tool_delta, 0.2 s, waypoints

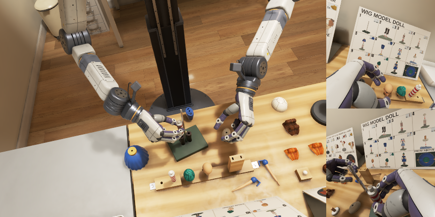R -59 723 401, 80 56 20, 23 1 -97, 13, tips 15 31 124, 24 60 125, 6 59 126, -10 42 57, -22 41 52. L 78 707 368, -74 57 -34, -42 1 91, 32, tips 15 -24 125, 24 -70 125, 7 -70 125, -10 -41 66, -22 -39 59. Base. Camera 861, -13 82 55, 99 15 0

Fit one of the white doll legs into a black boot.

R493501503500500500487t500508498i499496499m500496498r500499500l500500500 L500500500500500500501t500500500i500499500m500500500r500500500l500500500 B500500500
